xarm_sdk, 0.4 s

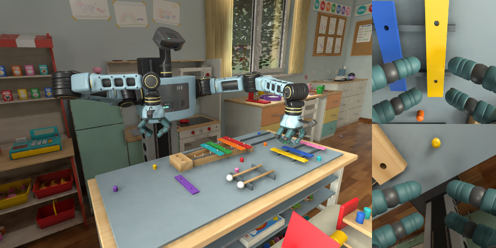R 343 -200 126, -1 -1 -100, -51 -86 1, 21, tips 19 -18 109, 19 19 109, -19 19 109, -19 -18 109. L 600 285 62, 0 0 -100, 0 -100 0, 23, tips 19 20 109, 19 -20 109, -19 -20 109, -19 19 109. Base. Camera 1058 -470 390, -83 48 -27, 51 86 -4
right.set_servo_cartesian([343.4, -200.2, 125.6, 179.3, 0.3, -30.4])
right.set_gripper_position(158)
right.move_thumb(18.6, -18.4, 109.1)
right.move_index(18.6, 18.5, 109.3)
right.move_middle(-18.6, 18.6, 109.3)
right.move_ring(-18.6, -18.3, 109.1)
left.set_servo_cartesian([599.7, 284.7, 62.1, 180.0, 0.1, 0.2])
left.set_gripper_position(176)
left.move_thumb(18.6, 19.7, 108.8)
left.move_index(18.6, -19.6, 109.2)
left.move_middle(-18.6, -19.7, 109.3)
left.move_ring(-18.6, 19.4, 109.1)
base.move(0.0, 0.0, 0.0)

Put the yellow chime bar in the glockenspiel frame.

right.set_servo_cartesian([343.5, -200.0, 125.6, 179.4, 0.3, -30.4])
right.set_gripper_position(159)
right.move_thumb(18.6, -18.5, 109.0)
right.move_index(18.6, 18.6, 109.2)
right.move_middle(-18.6, 18.7, 109.2)
right.move_ring(-18.6, -18.4, 109.0)
left.set_servo_cartesian([599.6, 281.8, 29.7, 180.0, 0.1, 0.2])
left.set_gripper_position(187)
left.move_thumb(18.6, 19.9, 108.8)
left.move_index(18.6, -20.0, 109.2)
left.move_middle(-18.6, -20.1, 109.3)
left.move_ring(-18.6, 19.8, 109.0)
